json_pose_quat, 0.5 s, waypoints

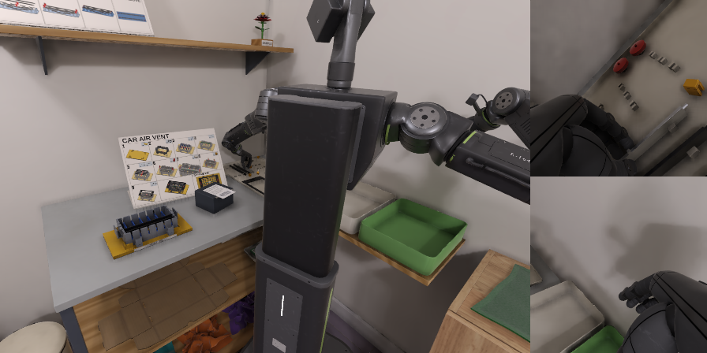R 324 -268 359, -11 51 -85, 98 18 -2, 81, tips 13 -10 103, 18 89 104, 3 90 105, -11 90 102, -24 88 86. L 472 611 21, 7 3 -100, -96 28 -6, 8, tips 13 -29 105, 21 -49 106, 5 -49 105, -8 -34 55, -18 -33 50. Base. Camera -662 -241 578, 77 49 -40, 55 -83 4
{"right": {"position": [0.324, -0.268, 0.359], "rotation": [0.215, -0.618, -0.738, -0.167], "gripper": 0.081, "thumb": [0.013, -0.010, 0.103], "index": [0.018, 0.089, 0.104], "middle": [0.003, 0.090, 0.105], "ring": [-0.011, 0.090, 0.102], "little": [-0.024, 0.088, 0.086]}, "left": {"position": [0.472, 0.611, 0.021], "rotation": [0.037, -0.599, 0.800, -0.008], "gripper": 0.008, "thumb": [0.013, -0.029, 0.105], "index": [0.021, -0.049, 0.106], "middle": [0.005, -0.049, 0.105], "ring": [-0.008, -0.034, 0.055], "little": [-0.018, -0.033, 0.050]}, "base": [0.000, 0.000, 0.000]}

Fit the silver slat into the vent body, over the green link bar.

{"right": {"position": [0.325, -0.268, 0.359]}, "left": {"position": [0.472, 0.611, 0.019], "rotation": [0.034, -0.599, 0.800, -0.004], "gripper": 0.000, "thumb": [0.013, -0.039, 0.102], "index": [0.019, -0.041, 0.104], "middle": [0.005, -0.044, 0.103]}, "base": [0.001, 0.000, -0.001]}
